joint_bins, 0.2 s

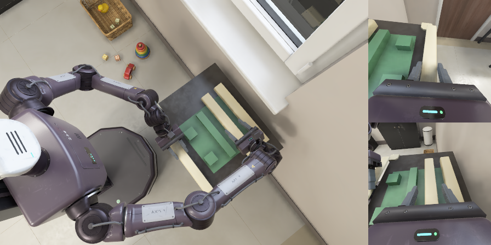R joints 86 33 -122 38 -31 78 -142, 637 -228 84, -6 83 -56, 100 6 0, 62. L joints 33 15 -57 96 -52 -20 -141, 391 -187 41, 2 -81 -58, -100 -3 1, 41. Torso joints 610. Base. Camera 379 -237 1193, 9 13 -99, 82 -57 0

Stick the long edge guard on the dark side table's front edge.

127 127 129 128 128 127 128 143 125 126 130 123 129 128 121 62 128 128 128 128
